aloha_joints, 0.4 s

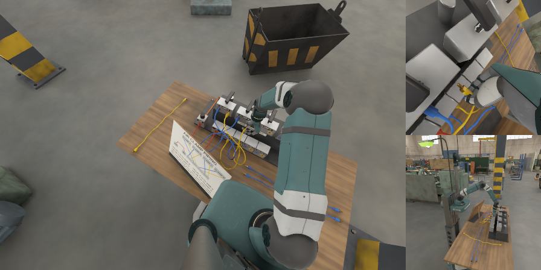R joints -25 56 92 43 113, 507 240 1004, -16 54 -83, -7 -84 -53, 8, tips 15 34 124, 19 58 126, 5 55 125. Torso joints 880. Base. Head 34 63. Camera -7 208 1811, 38 25 -89, 55 -83 0
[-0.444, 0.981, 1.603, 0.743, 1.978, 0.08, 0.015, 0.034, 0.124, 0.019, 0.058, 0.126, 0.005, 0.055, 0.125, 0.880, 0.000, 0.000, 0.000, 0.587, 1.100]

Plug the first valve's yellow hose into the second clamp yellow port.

[-0.438, 0.990, 1.597, 0.734, 1.978, 0.00, 0.018, 0.057, 0.115, 0.019, 0.040, 0.118, 0.005, 0.049, 0.122, 0.880, 0.000, 0.000, 0.000, 0.585, 1.100]
